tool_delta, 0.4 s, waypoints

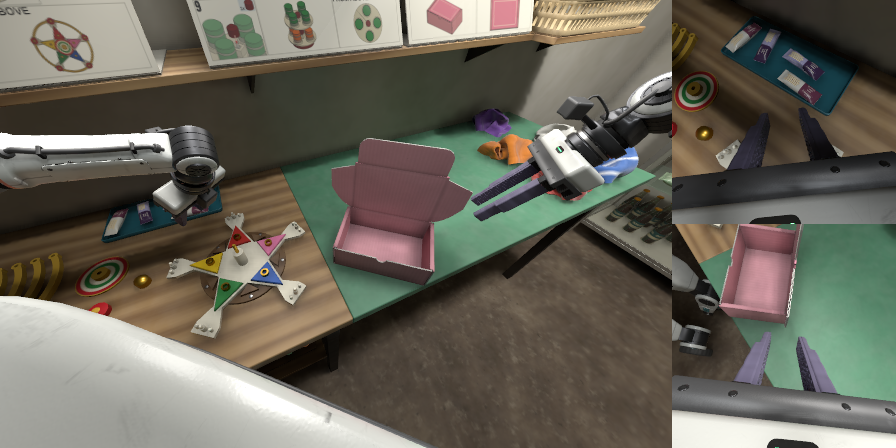R 313 338 349, -50 86 12, 28 2 96, 40. L -361 398 388, -53 80 26, 42 -2 91, 46. Base. Head 18 49. Camera 1280, 0 75 66, 100 0 0

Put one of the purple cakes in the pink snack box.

R500500500 L564552577533502454500 B500500500
